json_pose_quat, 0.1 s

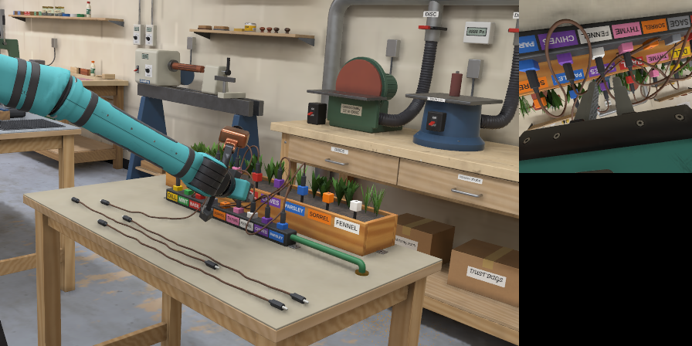R 815 -194 106, 90 14 -42, -14 99 3, 24. Camera -398 -1068 505, 81 55 -22, 57 -82 6
{"arm": {"position": [0.815, -0.194, 0.106], "rotation": [0.537, -0.052, 0.841, 0.049], "gripper": 0.024}}

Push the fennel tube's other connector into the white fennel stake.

{"arm": {"position": [0.802, -0.185, 0.141], "rotation": [0.484, -0.005, 0.873, 0.052]}}
